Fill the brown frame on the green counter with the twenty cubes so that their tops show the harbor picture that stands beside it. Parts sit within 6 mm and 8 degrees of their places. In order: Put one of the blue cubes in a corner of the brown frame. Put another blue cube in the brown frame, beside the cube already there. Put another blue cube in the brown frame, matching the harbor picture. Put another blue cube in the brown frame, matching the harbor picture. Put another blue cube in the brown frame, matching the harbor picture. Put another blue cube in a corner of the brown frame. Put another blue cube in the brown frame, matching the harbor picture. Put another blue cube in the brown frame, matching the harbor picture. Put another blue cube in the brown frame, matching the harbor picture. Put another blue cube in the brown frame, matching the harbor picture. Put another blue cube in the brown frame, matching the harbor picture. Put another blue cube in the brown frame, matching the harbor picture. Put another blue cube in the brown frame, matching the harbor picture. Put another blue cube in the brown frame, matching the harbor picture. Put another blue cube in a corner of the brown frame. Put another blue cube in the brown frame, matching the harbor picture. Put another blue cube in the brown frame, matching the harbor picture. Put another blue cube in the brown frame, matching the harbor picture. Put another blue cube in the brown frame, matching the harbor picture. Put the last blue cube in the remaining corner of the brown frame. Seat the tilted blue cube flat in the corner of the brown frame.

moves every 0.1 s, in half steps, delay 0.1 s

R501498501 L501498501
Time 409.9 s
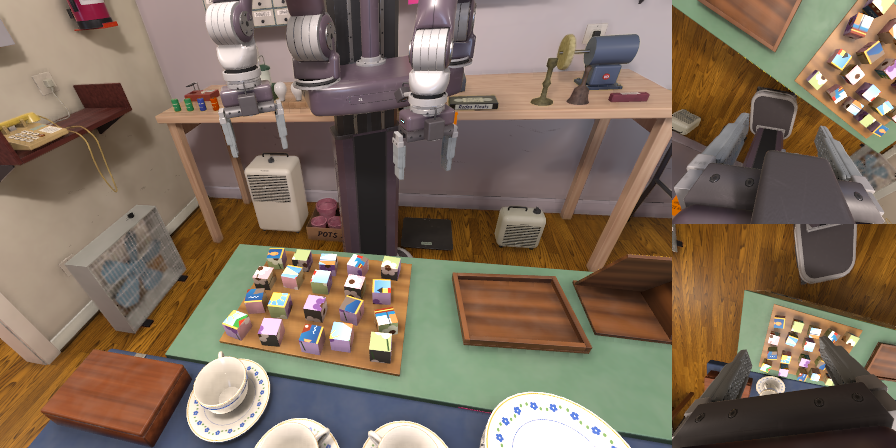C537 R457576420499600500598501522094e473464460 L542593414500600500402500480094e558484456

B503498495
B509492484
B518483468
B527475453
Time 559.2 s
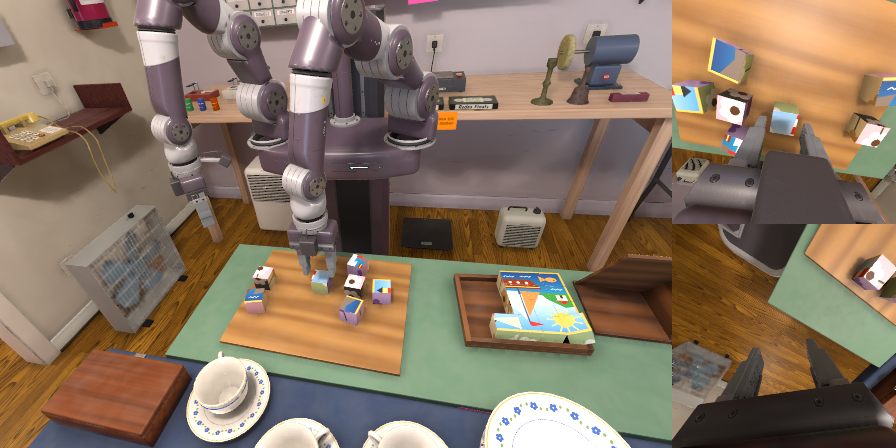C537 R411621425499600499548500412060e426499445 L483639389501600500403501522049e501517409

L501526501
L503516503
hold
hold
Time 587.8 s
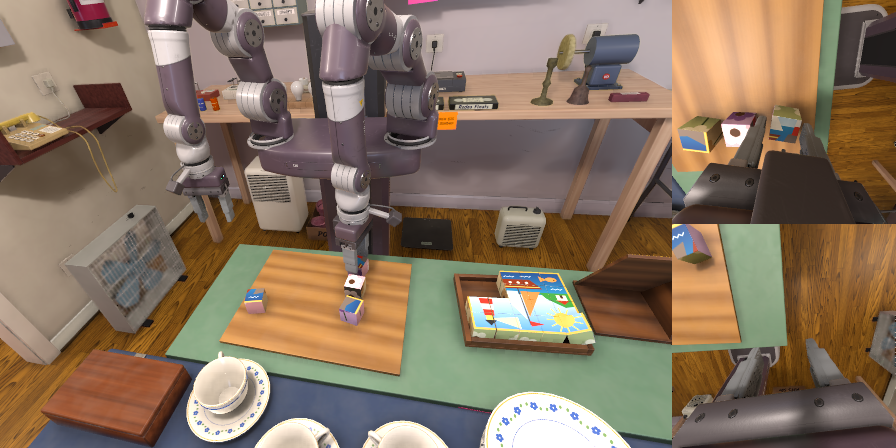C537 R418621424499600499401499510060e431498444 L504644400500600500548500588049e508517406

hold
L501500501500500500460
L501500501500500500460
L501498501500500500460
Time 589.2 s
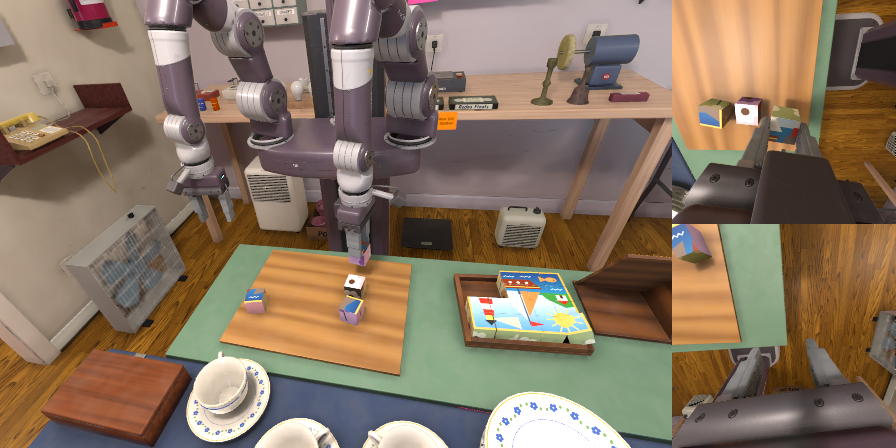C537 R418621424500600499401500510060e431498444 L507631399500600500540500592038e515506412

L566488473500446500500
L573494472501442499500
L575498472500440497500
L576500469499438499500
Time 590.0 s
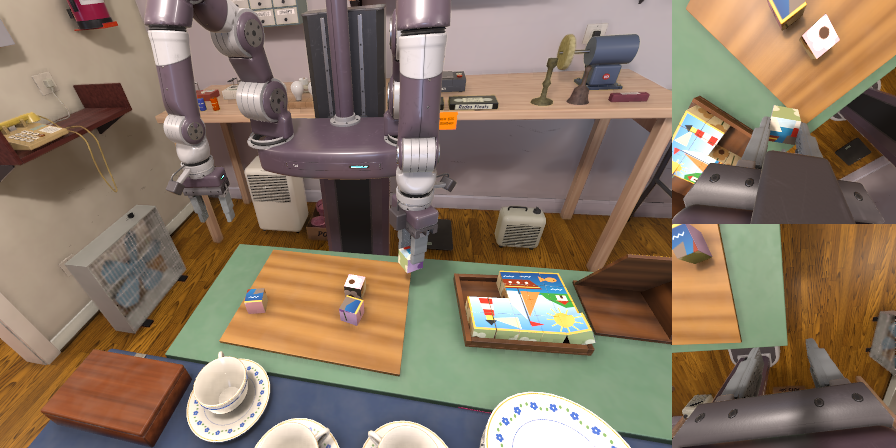C537 R418621424500600499401500510060e431498444 L535628387499600500460500592038e538504407

L576500469499438499500
L577500470496440490500
L578500472495442483500
L576500469492442480500
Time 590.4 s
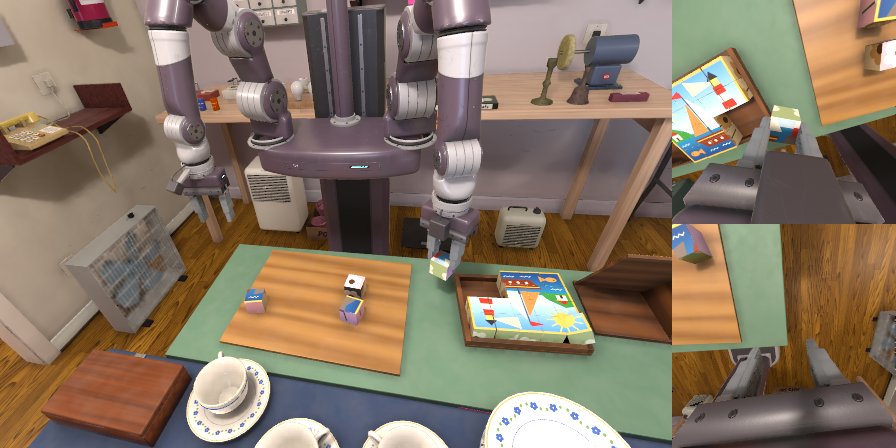C537 R418621424499600499401500510060e431498444 L550628381501600500425501566038e548506405

L571500470490446479500
L566500473490450479500
L556502477489458480500
L541510485492468486500
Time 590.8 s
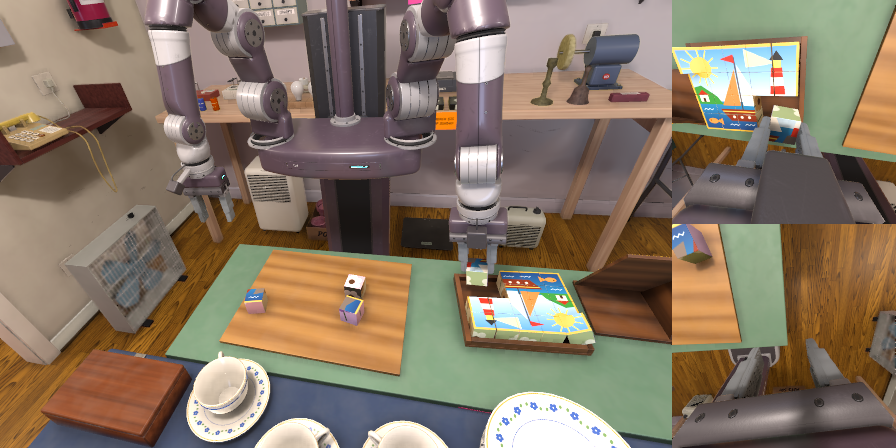C537 R418621424499600499401499510060e431498444 L567629374517598498406517528038e552509403

L526516489493480490500
L513512496496490496500
L504504499
hold
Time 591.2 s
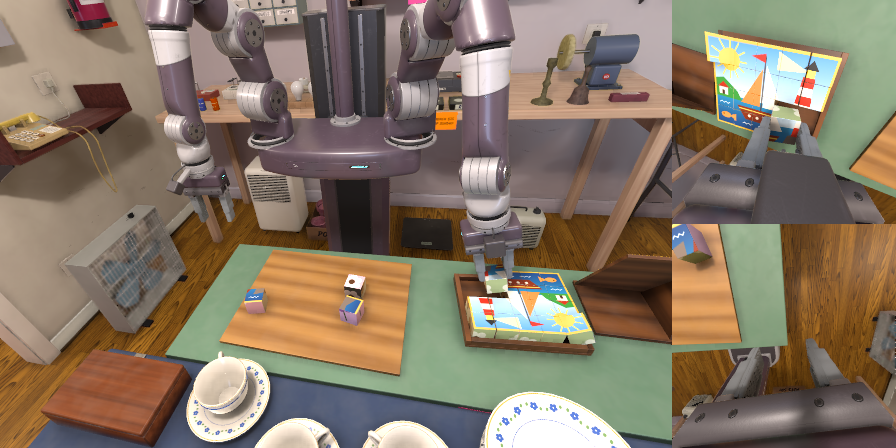C537 R418621424499600499401499510060e431498444 L571632372523597497404523515038e553512402

hold
L499518501
L499536501
L501544501
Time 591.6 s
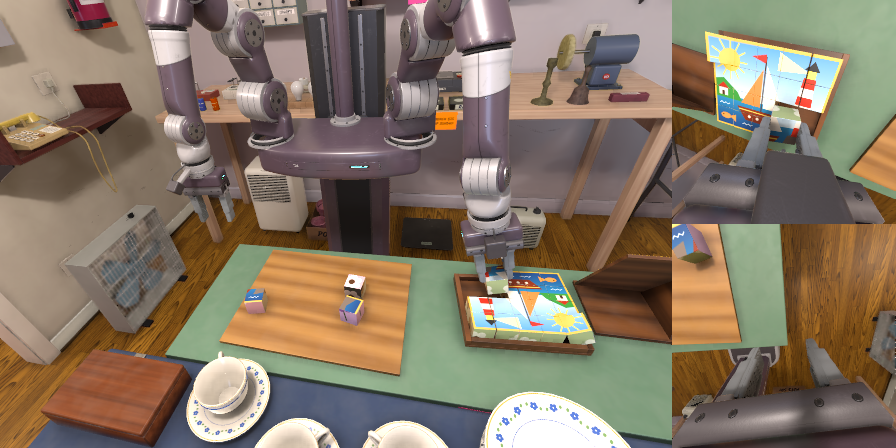C537 R418621424499600499401499510060e431498444 L571633372523597497404523515038e553514401

L501540501
L504528499
L504518496499500499500
L503508497
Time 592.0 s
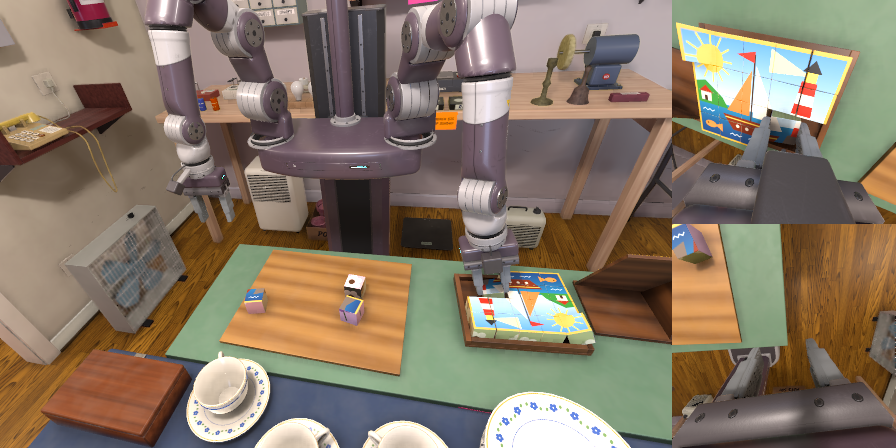C537 R418621424499600499401499510060e431498444 L572642372523597497404523515038e554521397

L500504500
L499500501
hold
hold
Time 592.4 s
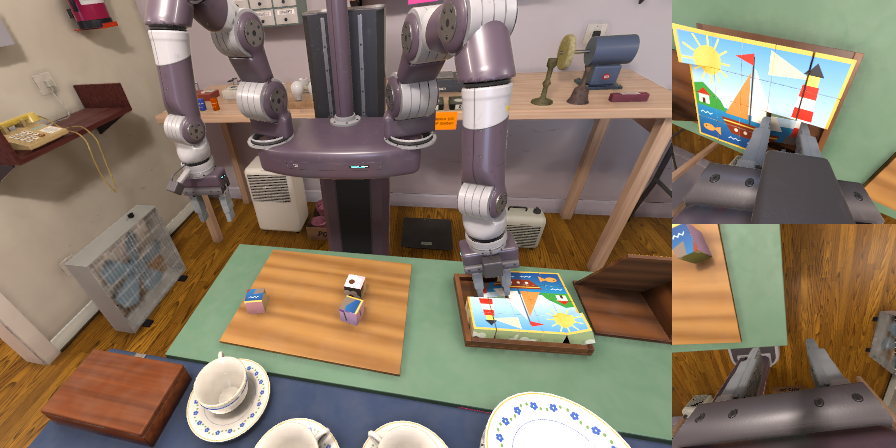C537 R418621424499600499401499510060e431498444 L572643371524597497404524515038e554522397

L501498501
hold
hold
hold
L499498501500500500522
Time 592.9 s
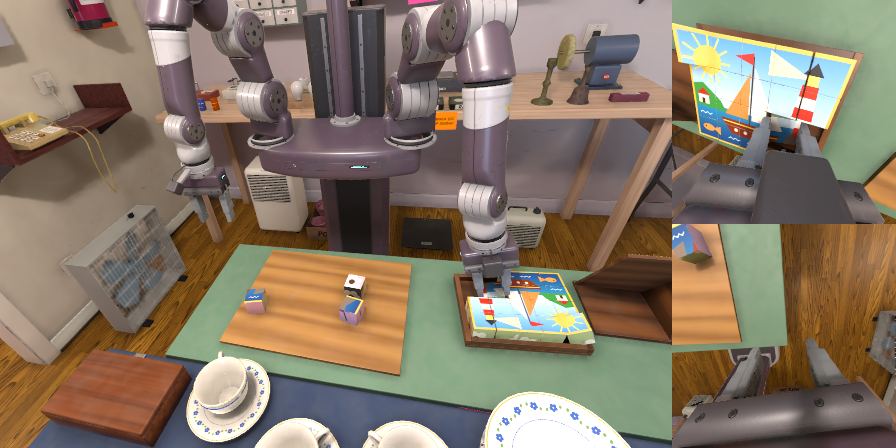C537 R418621424499600500401499510060e431498444 L572643371524597497404524515038e554522397

hold
hold
hold
hold
L501482501
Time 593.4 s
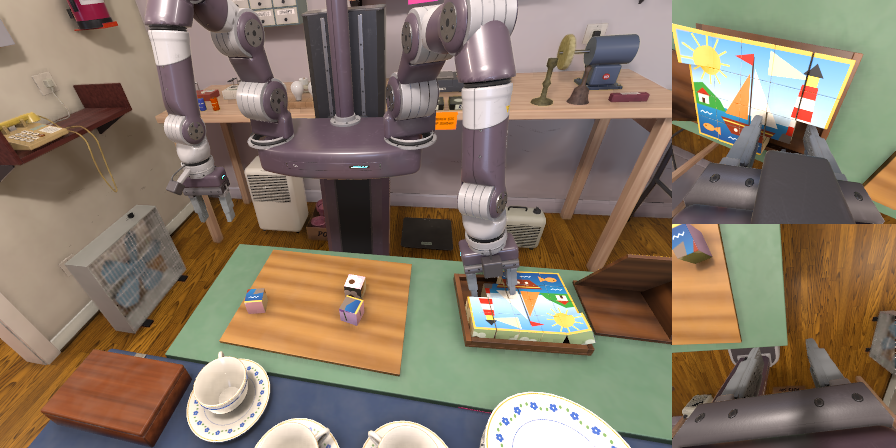C537 R418621424499600499401499510060e431498444 L572643371524597497404524515060e554522397

L499462501
L486456503503510503500
L467466504506522506500
L449478505508534509500
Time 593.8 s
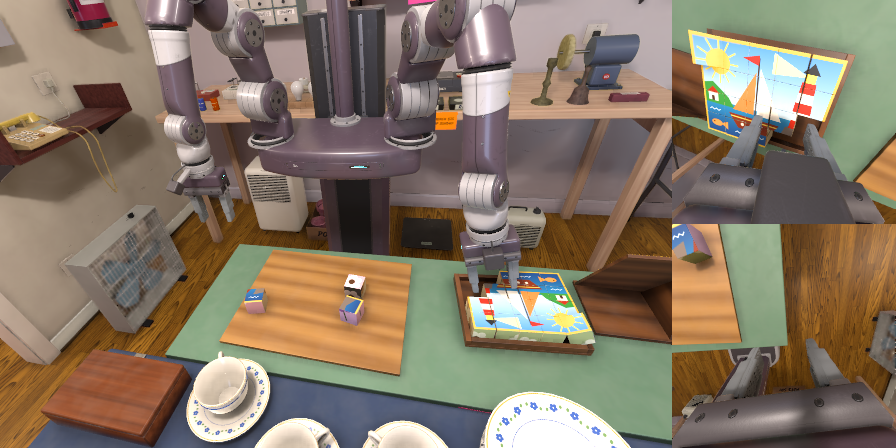C537 R418621424499600499401499510060e431498444 L570636371522597496405522520060e552515399

L432490507513544510500
L419496509513552513500
L412500510511558514500
L409500510510560516500
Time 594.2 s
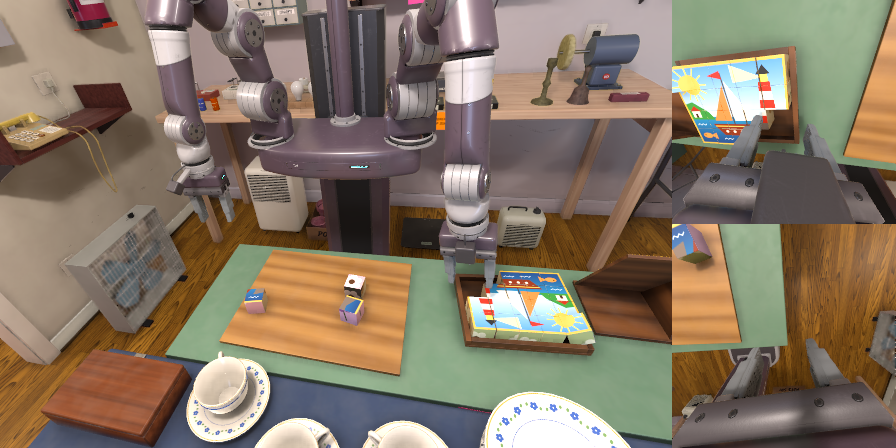C537 R418621424499600500401499510060e431498444 L558634372515599498413514547060e547513399

L408500508508560517500
L408500508505560517500
L408502508503560514500
L406500510503562509500
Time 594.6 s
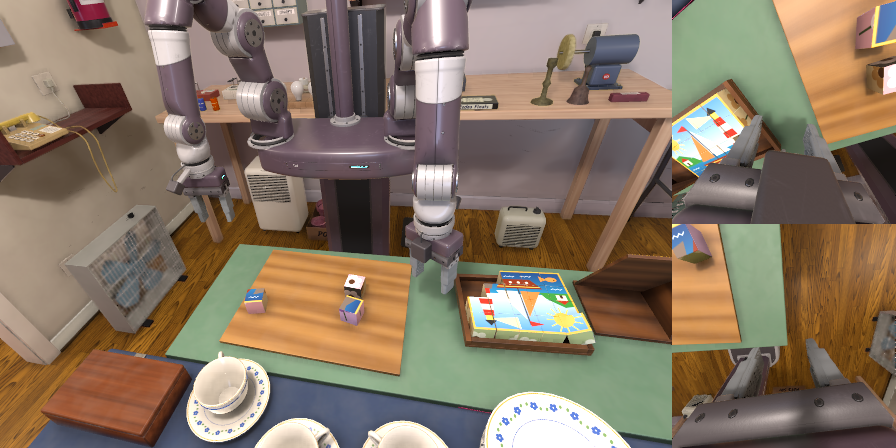C537 R418621424499600499401499510060e431498444 L539634374504600499440503580060e538512398

L406500510501562504500
L408500508500562503500
L409500510501564501500
L411498508501562501500
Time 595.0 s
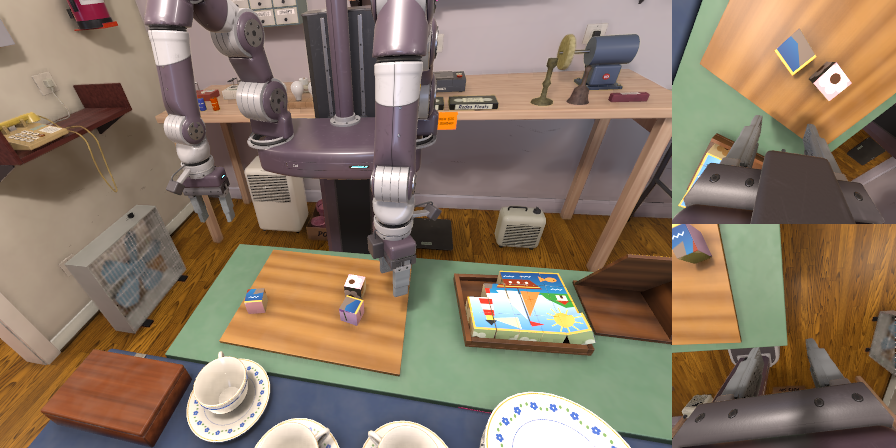C537 R418621424499600499401499510060e431498444 L519634375501600500481501598060e526512400

L409498507500562503500
L409500507500562503500
L408500508500564503500
L408498508499564501500
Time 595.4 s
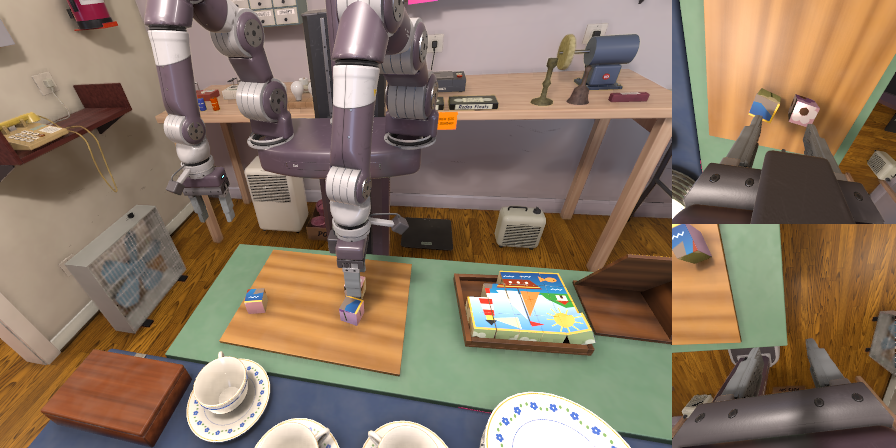C537 R418621424499600499401499510060e431498444 L501634376501600500525500597060e514514403

L408498508500564500489
L409500507501562501500
L409500507501562501500
L411500508500562503500
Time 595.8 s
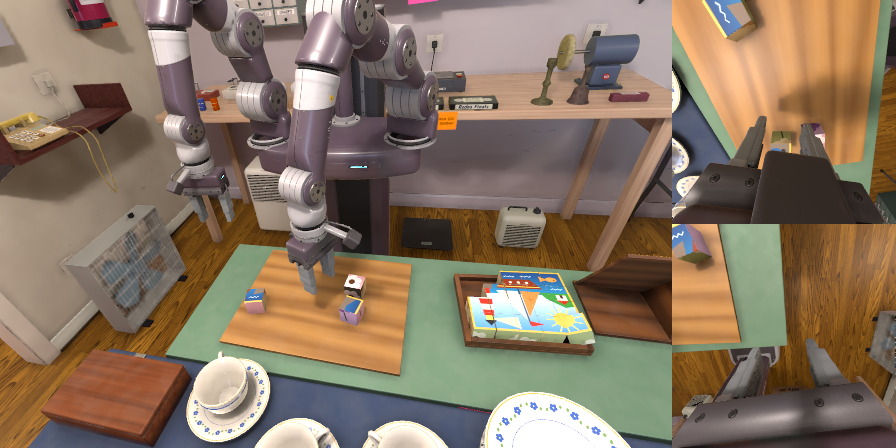C537 R418621424499600499401499510060e431498444 L481634378501600500566499575049e504518406

L411498508499562501500
L412498507499562501500
L415500507500560503500
L422502506500554503500
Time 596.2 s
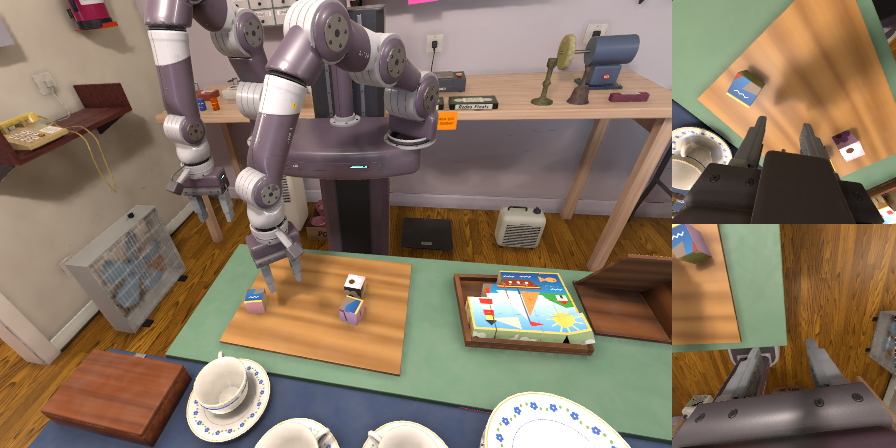C537 R418621424499600499401499510060e431498444 L463634379501600500592499539049e494523409

L432506504499546501500
L452514505500536500500
L470520504501524501500
L487516501500512503500
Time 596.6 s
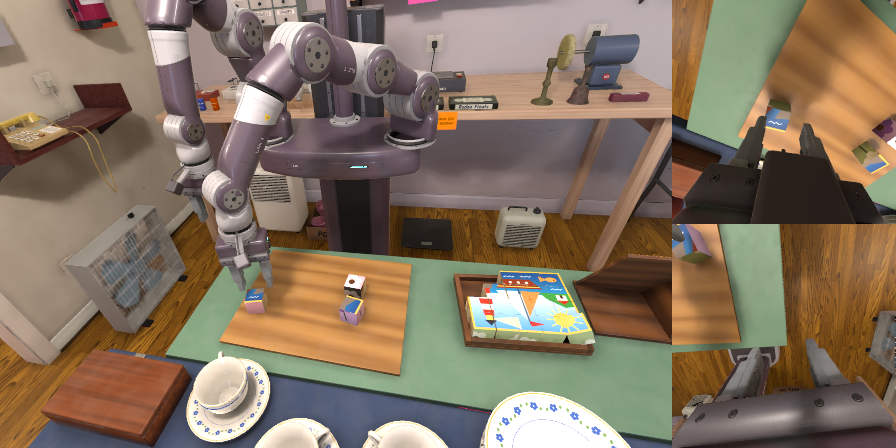C537 R418621424499600499401500510060e431498444 L448636380501600500600499506049e487531411

hold
hold
hold
hold
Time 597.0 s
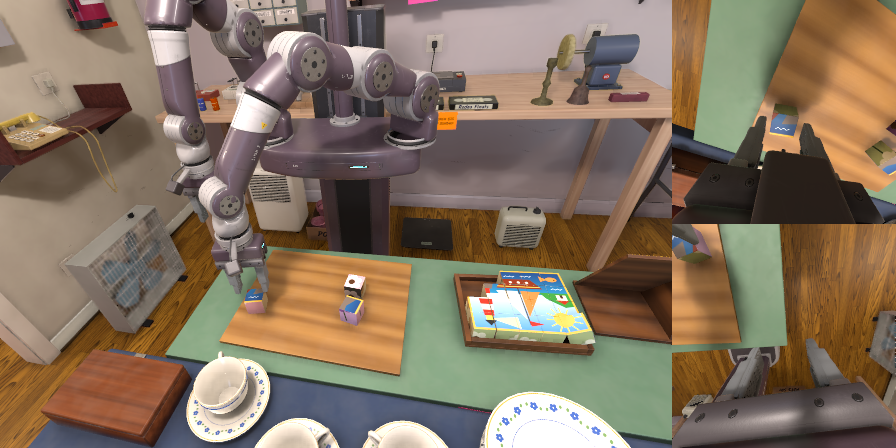C537 R418621424500600499401500510060e431498444 L446638380500600500600500501049e486533411

hold
L503498500
hold
L503498500
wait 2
L501508501
L503518500
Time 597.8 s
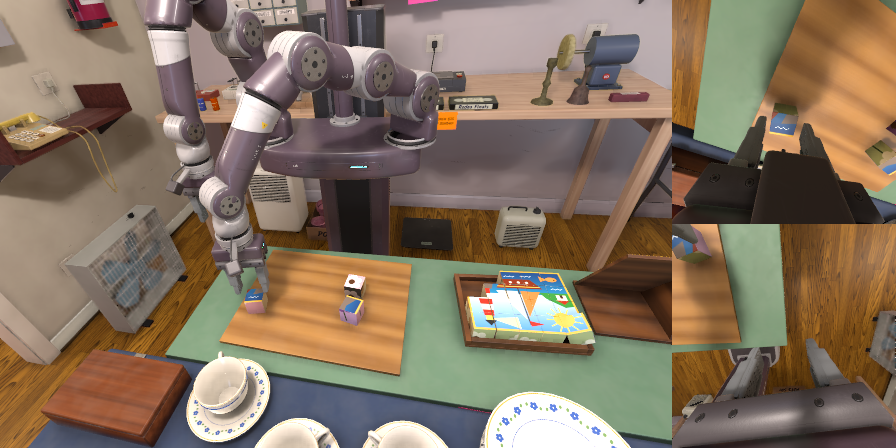C537 R418621424500600499401500510060e431498444 L446638379500600500600500501049e486533411

L503524500
L501524501
L501516501
hold
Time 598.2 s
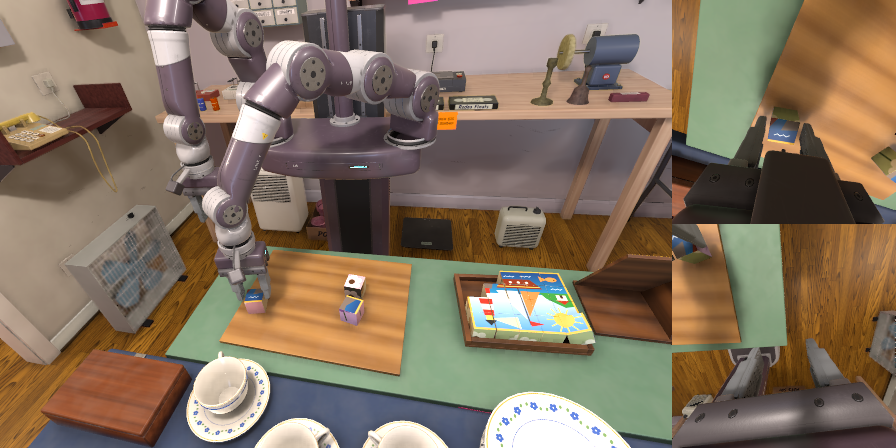C537 R418621424500600499401500510060e431498444 L446643379500600500600500501049e485537410

hold
L501498501500500500460
L501498501500500500460
L501498501500500500490
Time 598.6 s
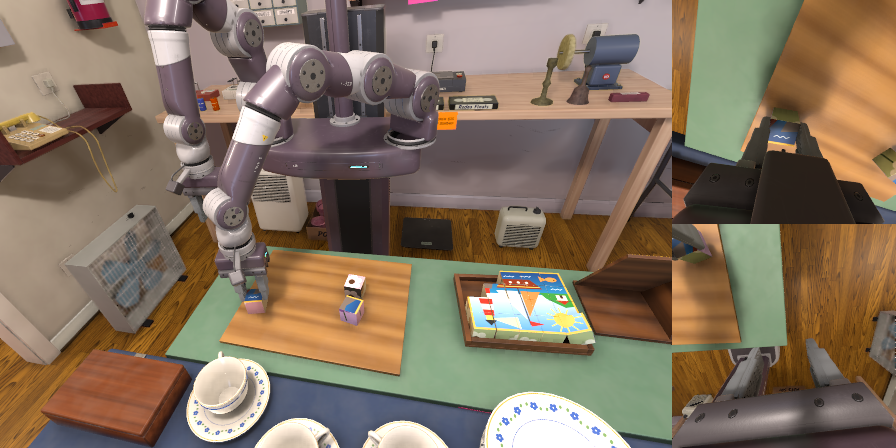C537 R418621424499600499401500510060e431498444 L446644379500600500600500501038e485537410

L501498501500500500490
L501498501500500500490
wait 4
L503474500
L504452501
L510438502500494500500
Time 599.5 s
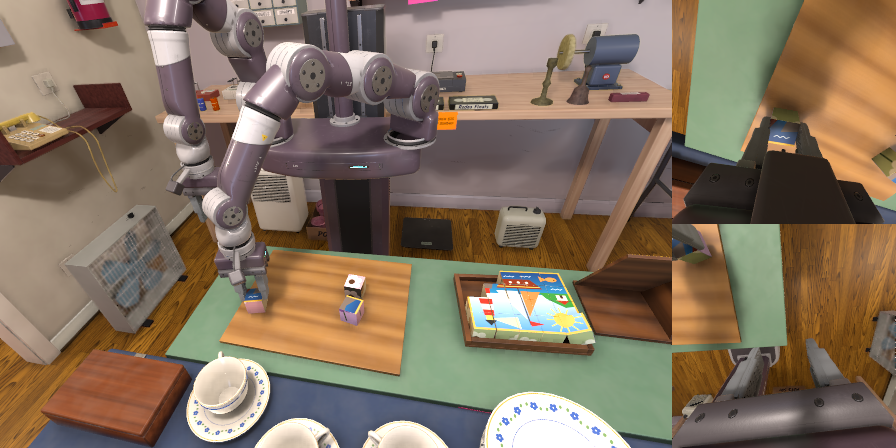C537 R418621424500600499401500510060e431498444 L446642379500600500600500501038e485536410

L523438503500486500500
L540450501500472500500
R506498500500498500500 L557468501500460500500
R523502492500490500500 L576482501501448499500
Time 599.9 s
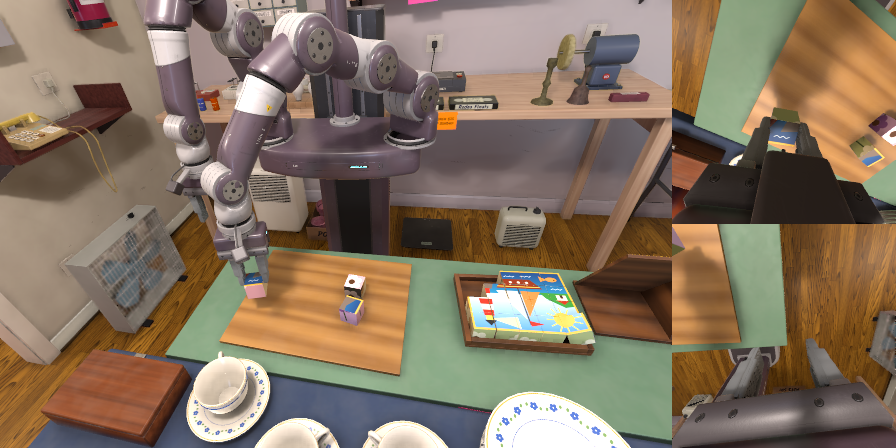C537 R418621424500600499401500510060e431498444 L451630379499600500599501512038e490526412

R543504481500482500500 L588490502501442499500
R563506470500472500500 L593496502501438499500
R576508463499466501500 L596498502500436497500
R583510459499462501500 L596500502499436499500
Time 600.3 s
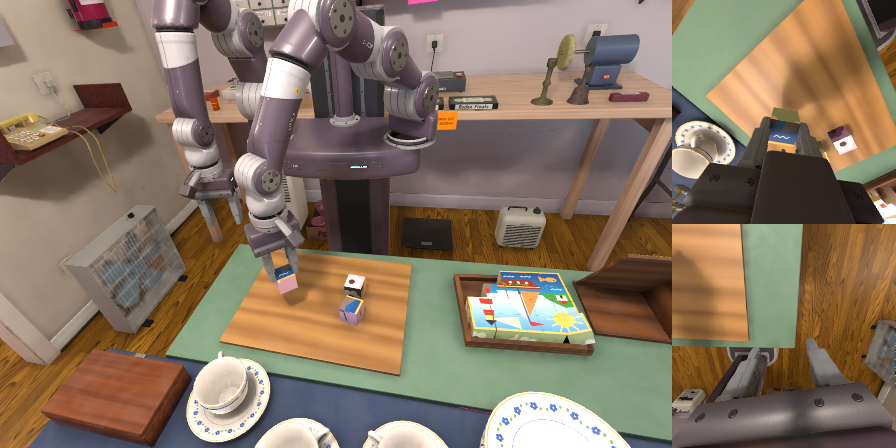C537 R426623420500600500400500498060e435499441 L467628380499600500587501550038e499517411

R586512459499462499500 L596500502500436500500
R586512459500462497500 L596500502501436499500
R586512459499460499500 L596500502501436499500
R587512458499460499500 L596500502500436497500
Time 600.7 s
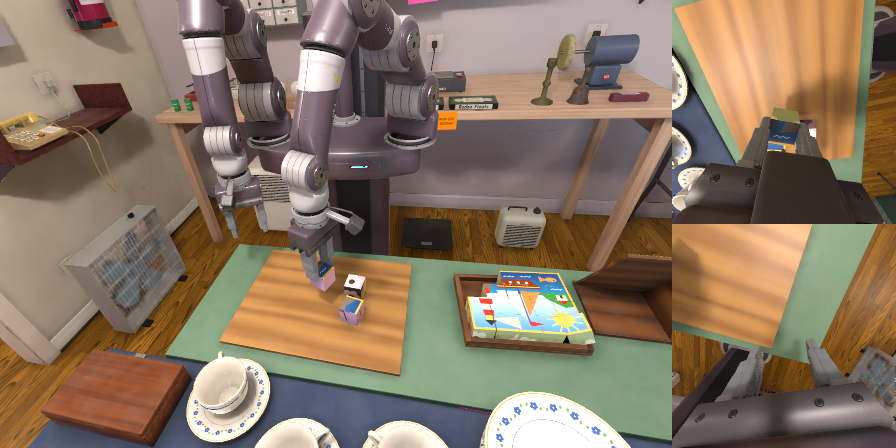C537 R446626410499600500405499468060e449502432 L490628380499600500550500587038e512511409

R588510459499462499500 L596500502500438497500
R587510458500462497500 L596498502500436497500
R586510459500460497489e527512488 L596498502500436500500e553486483
R586512459499460499500e551524478 L596500502500436500500e533490488
